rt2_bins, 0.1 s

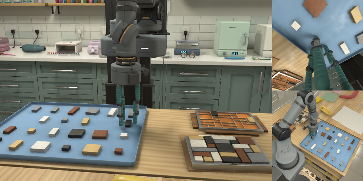R 463 71 27, 0 0 -100, 5 -100 0, 45. Base. Camera 1324 215 406, -95 -12 -30, -12 99 0

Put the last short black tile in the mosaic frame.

0 128 128 128 128 128 128 166 128 128 128
